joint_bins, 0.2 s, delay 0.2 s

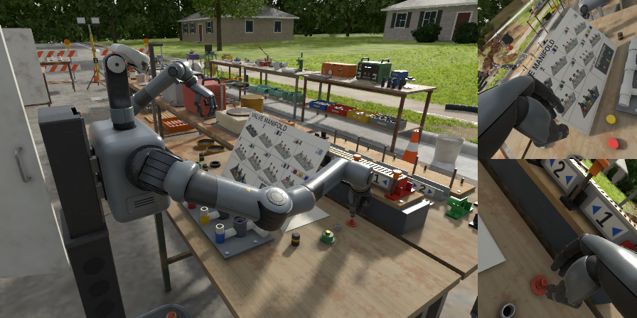R joints 53 50 -39 63 71 -57 -6, 743 -343 61, -1 0 -100, 94 35 -1, 24, tips 17 27 123, 25 67 124, 6 67 124, -13 40 67. L joints 19 82 20 123 106 -89 3, 462 299 332, -1 0 -100, -76 65 0, 19, tips 17 -29 124, 25 -65 124, 6 -65 125, -13 -40 67. Torso joints 608. Base. Camera -114 -903 665, 49 78 -39, 85 -53 0

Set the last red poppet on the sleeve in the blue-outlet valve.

125 126 127 127 126 132 129 63 128 128 128 128 128 128 128 128 128 128 128 128 128 128 127 128 128 128 128 53 128 128 128 128 128 128 128 128 128 128 128 128 128 128 128 128
